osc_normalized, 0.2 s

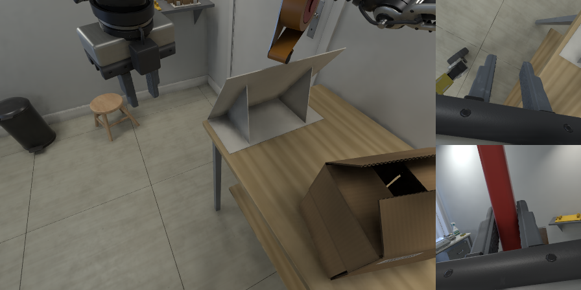R 679 -173 513, 59 73 34, 79 -61 -5, 22. L 429 131 343, 16 14 -98, 67 -74 0, 30. Base. Head 0 49. Camera 118 0 561, 66 0 -75, 0 -100 0

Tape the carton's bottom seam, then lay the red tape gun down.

[0.001, -0.002, 0.000, 0.000, 0.000, 0.000, 0.99, 0.001, -0.003, 0.002, 0.000, 0.000, 0.000, 0.45, -0.017, 0.000, -0.174, 0.000, 0.000]
